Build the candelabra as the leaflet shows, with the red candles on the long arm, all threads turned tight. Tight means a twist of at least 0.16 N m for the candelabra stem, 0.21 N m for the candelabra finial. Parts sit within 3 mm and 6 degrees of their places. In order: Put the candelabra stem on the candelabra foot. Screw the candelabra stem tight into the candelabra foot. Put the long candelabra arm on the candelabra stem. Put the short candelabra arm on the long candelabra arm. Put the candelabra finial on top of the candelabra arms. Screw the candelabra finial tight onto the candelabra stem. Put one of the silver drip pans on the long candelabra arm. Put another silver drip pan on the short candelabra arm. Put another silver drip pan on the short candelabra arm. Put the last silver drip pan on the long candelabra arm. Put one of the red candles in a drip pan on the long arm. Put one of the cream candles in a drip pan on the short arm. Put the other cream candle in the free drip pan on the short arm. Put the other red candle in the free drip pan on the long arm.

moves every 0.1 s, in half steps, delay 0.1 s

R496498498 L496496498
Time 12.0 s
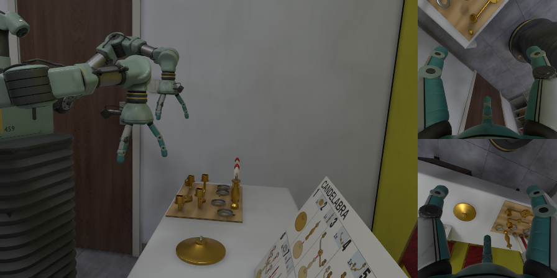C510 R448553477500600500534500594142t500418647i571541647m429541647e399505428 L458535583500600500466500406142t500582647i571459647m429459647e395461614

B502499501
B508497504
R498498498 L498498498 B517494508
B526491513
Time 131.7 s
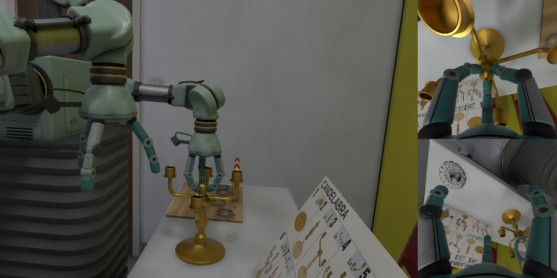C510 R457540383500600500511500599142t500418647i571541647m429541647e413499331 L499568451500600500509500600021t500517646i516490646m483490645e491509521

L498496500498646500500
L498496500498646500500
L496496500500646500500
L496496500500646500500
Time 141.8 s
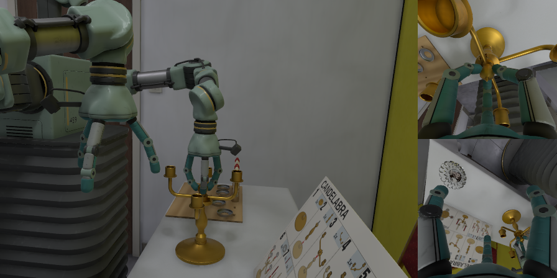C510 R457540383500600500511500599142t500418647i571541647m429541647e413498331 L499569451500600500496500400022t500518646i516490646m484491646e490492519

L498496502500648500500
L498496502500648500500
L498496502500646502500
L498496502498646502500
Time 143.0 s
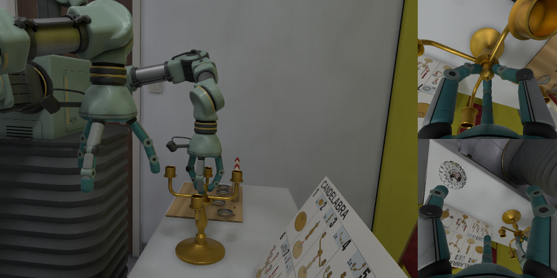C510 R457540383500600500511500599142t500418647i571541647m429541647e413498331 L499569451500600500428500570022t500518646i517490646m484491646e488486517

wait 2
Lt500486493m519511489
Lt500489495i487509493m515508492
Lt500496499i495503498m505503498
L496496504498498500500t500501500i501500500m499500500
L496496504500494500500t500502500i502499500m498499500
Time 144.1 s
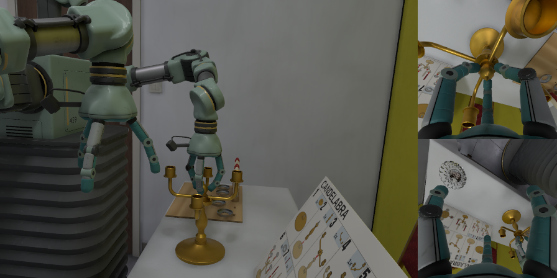C510 R457540383500600500511500599142t500418647i571541647m429541647e413498331 L499569451500600500422500563033t500525647i521487646m479489647e488486517

L498498502500386498500
L498498502500366498500e504520504
L498498502500358498500
L496498502500356500500
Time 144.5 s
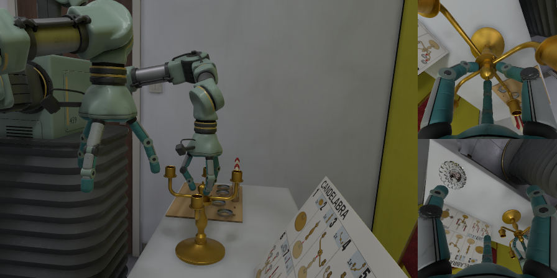C510 R457540383500600500511500599142t500418647i571541647m429541647e413498331 L499569451500600500400500499037t500527647i523487646m476487647e489488517

L498496502500356500500
L498496502500356500500
L498498504500354500500
L498498502500354500500
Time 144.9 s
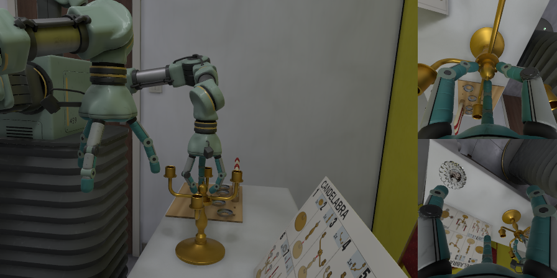C510 R457540383500600500511500599142t500418647i571541647m429541647e413498331 L499569451500600500432500427038t500527647i523487646m476487647e489490518

L498498502500354498500
L498498502500356498500
L496498502500356500500
L496498502500356500500
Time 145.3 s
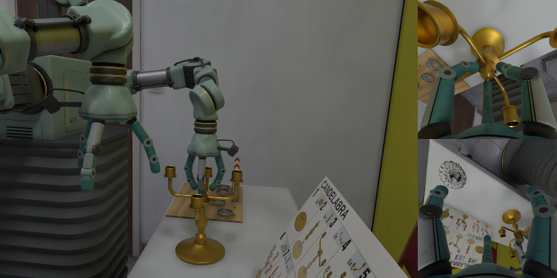C510 R457540383500600500511500599142t500418647i571541647m429541647e413498331 L499569451500600500497500400038t500527647i523487646m476487647e490492519

L498498502500354500500
L498496502502354500500
L498498502500354500500e504530502
L498496502500356500500
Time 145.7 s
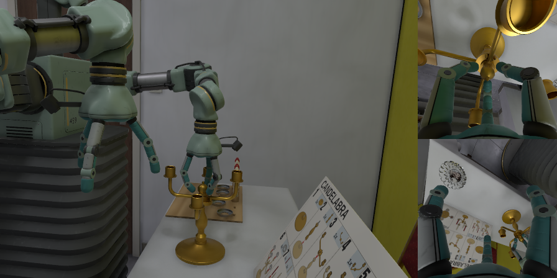C510 R457540383500600500511500599142t500418647i571541647m429541647e413498331 L499569451500600500578500437038t500527647i523487646m476487647e490496520

L498498504500356500500
L498498504502356500500
L498498502502356500500
L498498502502356500500
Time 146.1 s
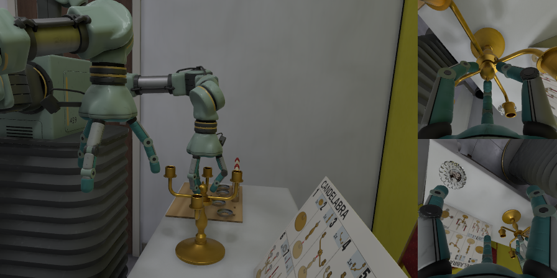C510 R457540383500600500511500599142t500418647i571541647m429541647e413498331 L499569451500600500599500514038t500527647i523487646m476487647e491500521

L496498500500356498500
L496498502500354498500
Re502502500 L498498502500354498500e500540500
L498498502500354500500
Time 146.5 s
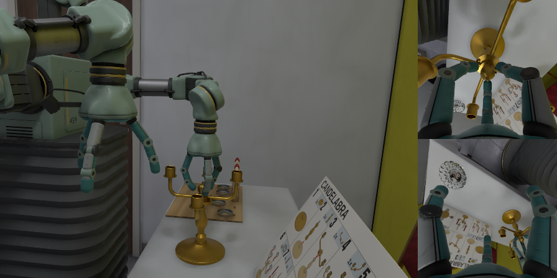C510 R457540383500600500511500599142t500418647i571541647m429541647e413498331 L499569451500600500566500575038t500527647i523487646m476487647e491504521

L498498502500358500500
L498498502500378500500
L498496502500404500500
L498498502500440500500
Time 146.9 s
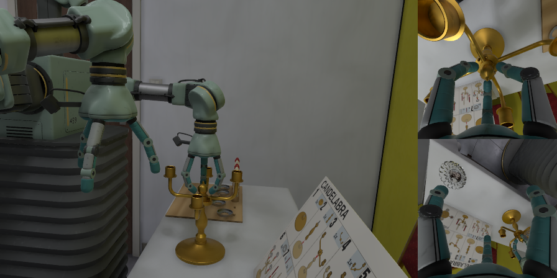C510 R457540383500600500511500599142t500418647i571541647m429541647e413498331 L499569451500600500489500599038t500527647i523487646m476487647e491511521

hold
hold
hold
hold
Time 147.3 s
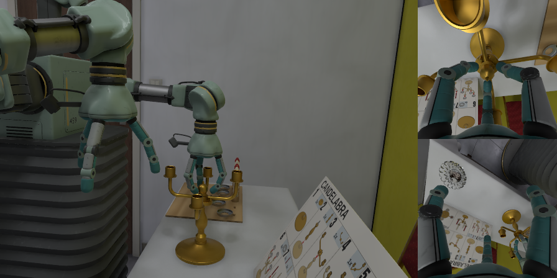C510 R457540383500600500511500599142t500418647i571541647m429541647e413498331 L499569451500600500476500597038t500527647i523487646m476487647e491512521

Lt500496500i497502500m505502499
Lt500495500i496502500
Lt500495500i496502500m505503500
Lt500495500i496502500m504502500
Lt500495500i496502500m504502500
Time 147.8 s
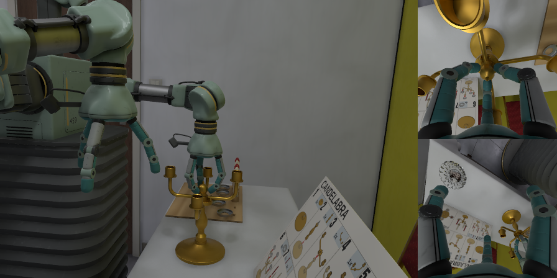C510 R457540383500600500511500599142t500418647i571541647m429541647e413498331 L499569451500600500476500597027t500521647i519489646m481489647e491512521

Lt500495500i496502500m505503500
Lt500495498i494504497m507504497
Lt500485492i481511489m519511488
Lt500476486i471518479m530517478
Lt500474484i468519476m532518475
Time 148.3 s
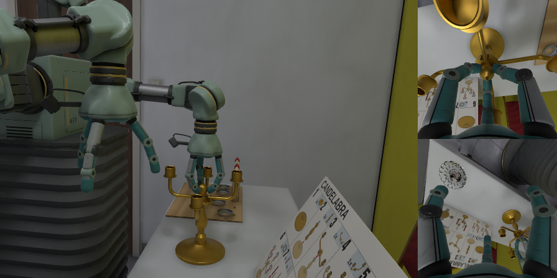C510 R457540383500600500511500599142t500418647i571541647m429541647e413498331 L499569451500600500476500597022t500518646i517490646m484490646e491512521

L496496502500504500500m531518476
L496494502500526500500
L496494502500556500500
L498494502500594500500
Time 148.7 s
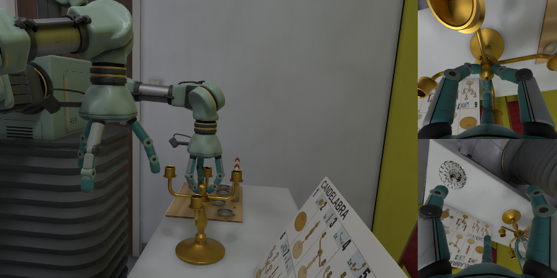C510 R457540383500600500511500599142t500418647i571541647m429541647e413498331 L499569451500600500488500599021t500517646i516490646m484491646e491511521

L498496502498620500500
L498494502498638500500
L496494502498644500500
L498494502500646500500
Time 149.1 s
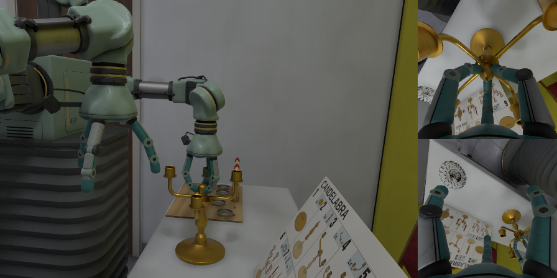C510 R457540383500600500511500599142t500418647i571541647m429541647e413498331 L499569451500600500556500583021t500518646i516490646m484491646e491506521

L496496502500646500500
L498496502500646500500
L496494502498648500500
L496494502498648500500
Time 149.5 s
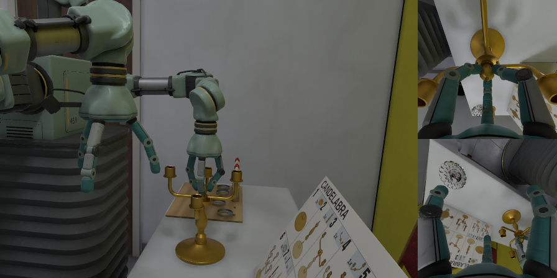C510 R457540383500600500511500599142t500418647i571541647m429541647e413498331 L499569451500600500599500515021t500518646i516490646m484491646e491500520

L496494502500648500500
L496494502500646500500
L496494502500646500500i470519477m532516477
L498494504498646500500
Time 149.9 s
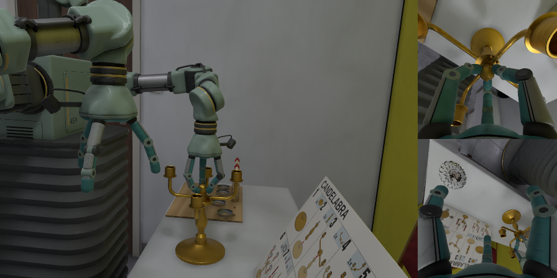C510 R457540383500600500511500599142t500418647i571541647m429541647e413498331 L499569451500600500578500437021t500518646i516490646m484491646e490496519

L498494504498648500500
L498494504500648500500
L496496504500648500500
L498494504500646500500
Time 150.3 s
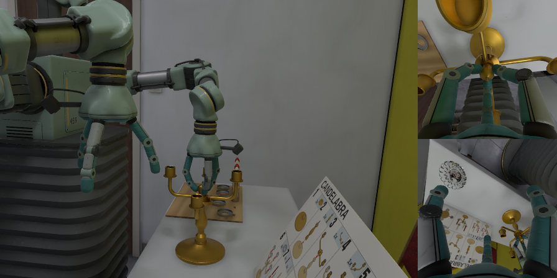C510 R457540383500600500511500599142t500418647i571541647m429541647e413498331 L499569451500600500506500400021t500518646i516490646m484491646e490492519

L498494504500646500500
L498494504500646500500
L498496504500644500500
L498494502500628500500
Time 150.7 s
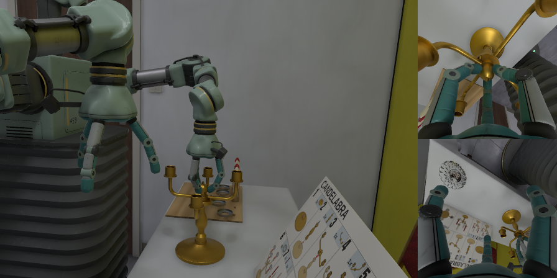C510 R457540383500600500511500599142t500418647i571541647m429541647e413498331 L498569451500600500431500428021t500518646i516490646m484491646e489489518

L498494502500606500500
L500494504500568500500
hold
L498494504i472522477m534514476
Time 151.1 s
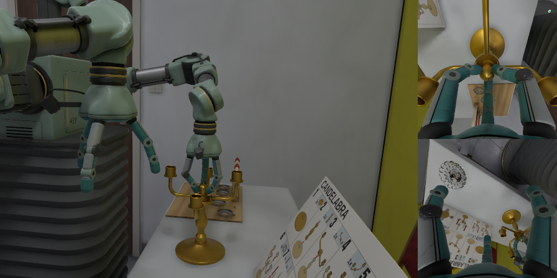C510 R457540383500600500511500599142t500418647i571541647m429541647e413498331 L499569451500600500406500466021t500518646i515488646m482493646e489488517

hold
hold
L498494504500524500500i473522477m535512475
L498494504500542500500
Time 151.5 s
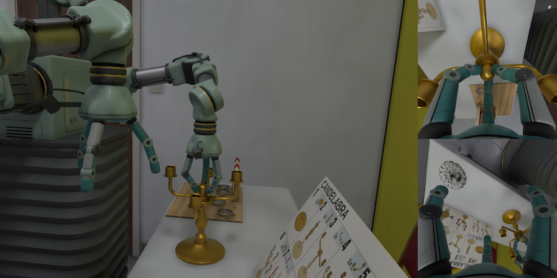C510 R457540383500600500511500599142t500418647i571541647m429541647e413498331 L498569451500600500405500470021t500518646i515489646m482493646e489488517

L498494504500542500500
Li474523477m535512476
hold
hold
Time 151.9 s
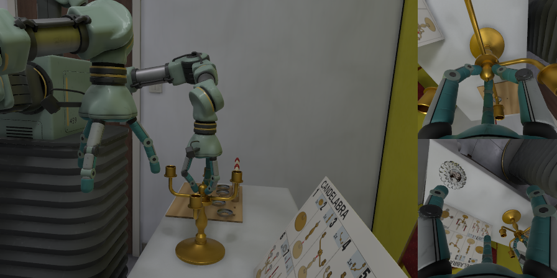C510 R457540383500600500511500599142t500418647i571541647m429541647e413498331 L498569451500600500401500487021t500518646i515488646m482493646e489487517

Li474524477m536511476
hold
L498494504500514500500
L498494504500534500500
L498494504500544500500i474525477m536510475
